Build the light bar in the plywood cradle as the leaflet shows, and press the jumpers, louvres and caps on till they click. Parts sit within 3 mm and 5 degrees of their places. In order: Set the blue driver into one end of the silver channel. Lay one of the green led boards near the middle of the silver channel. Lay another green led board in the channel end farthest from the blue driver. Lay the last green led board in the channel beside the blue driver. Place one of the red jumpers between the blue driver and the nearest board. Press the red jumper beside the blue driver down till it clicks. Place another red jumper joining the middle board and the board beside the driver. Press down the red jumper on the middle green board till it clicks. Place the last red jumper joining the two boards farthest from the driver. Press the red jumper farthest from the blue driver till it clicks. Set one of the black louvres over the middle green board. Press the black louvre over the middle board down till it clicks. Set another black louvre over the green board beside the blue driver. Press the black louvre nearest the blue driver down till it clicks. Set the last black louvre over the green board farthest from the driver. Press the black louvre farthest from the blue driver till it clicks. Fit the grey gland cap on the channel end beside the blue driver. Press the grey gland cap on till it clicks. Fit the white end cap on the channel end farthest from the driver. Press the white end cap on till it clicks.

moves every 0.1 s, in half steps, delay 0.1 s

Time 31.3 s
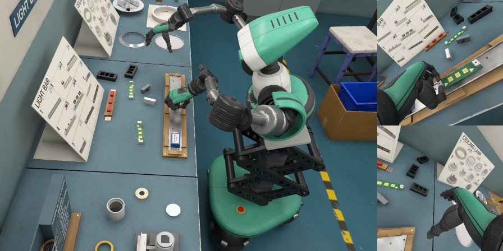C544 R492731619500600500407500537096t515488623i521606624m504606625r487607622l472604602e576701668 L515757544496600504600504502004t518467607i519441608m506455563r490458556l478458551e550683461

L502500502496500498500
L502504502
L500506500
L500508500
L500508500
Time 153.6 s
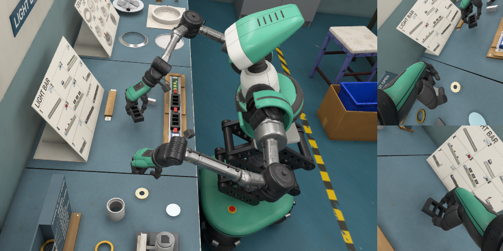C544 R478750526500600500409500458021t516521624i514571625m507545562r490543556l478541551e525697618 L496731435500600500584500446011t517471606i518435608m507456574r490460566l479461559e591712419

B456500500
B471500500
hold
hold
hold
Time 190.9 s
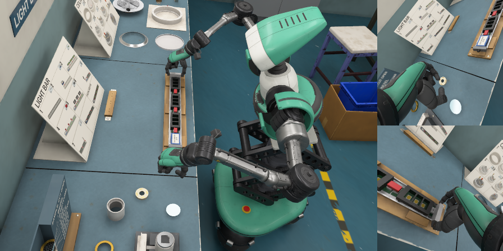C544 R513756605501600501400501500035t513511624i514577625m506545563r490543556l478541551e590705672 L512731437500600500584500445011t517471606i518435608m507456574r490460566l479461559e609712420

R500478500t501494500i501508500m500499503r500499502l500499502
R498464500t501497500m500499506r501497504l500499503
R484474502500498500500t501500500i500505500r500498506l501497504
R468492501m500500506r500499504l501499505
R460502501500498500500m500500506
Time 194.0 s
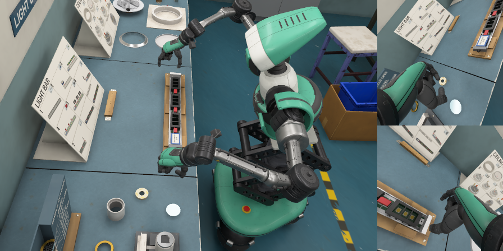C544 R506743605500600500400500498054t515500624i515594626m506544574r490540566l478539559e587700670 L512731437500600500584500445011t517471606i518435608m507456574r490460566l479461559e609713420

R560440501
R552456501
R538470501
R520486500e504510504
hold
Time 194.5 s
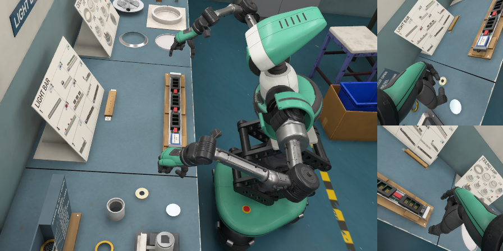C544 R519729605500600500400500498058t515497624i515597625m506544574r490540566l478539559e593700673 L512731437500600500584500445011t517471606i518435608m507456574r490460566l479461559e609712420

hold
hold
hold
hold
hold
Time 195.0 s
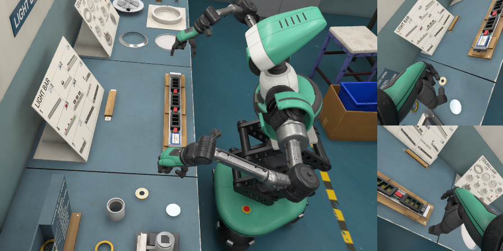C544 R519728605500600500400500498058t515497624i515597625m506544574r490540566l478539559e593701673 L512731437500600500584500445011t517471606i518435608m507456574r490460566l479461559e609712420

hold
hold
hold
hold
hold
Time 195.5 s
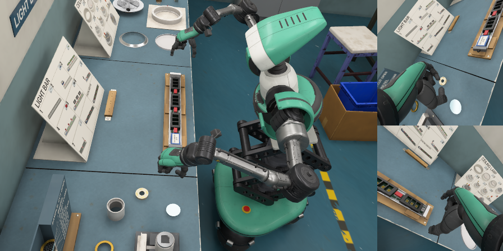C544 R519728605500600500400500498058t515497624i515597625m506544574r490540566l478539559e593701673 L512731437500600500584500445011t517471606i518435608m507456574r490460566l479461559e609712420

done
